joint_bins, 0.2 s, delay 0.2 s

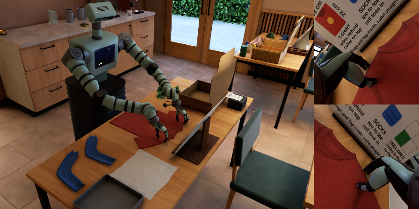R joints 58 19 -47 50 41 -59 60, 654 -120 19, 0 0 -100, 100 0 0, 36, tips 13 15 104, 18 64 106, 4 64 105. L joints 58 18 -47 49 40 -58 60, 655 120 14, 0 0 -100, -100 0 0, 36, tips 13 -15 104, 18 -64 106, 4 -64 105. Torso joints 253. Base. Camera 1304 -1161 968, -48 72 -50, 83 56 2

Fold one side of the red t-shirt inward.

128 126 127 124 125 133 128 115 128 128 128 128 128 128 128 128 128 128 127 127 125 127 129 128 114 128 128 128 128 128 128 128 128 128 128 128 128 128
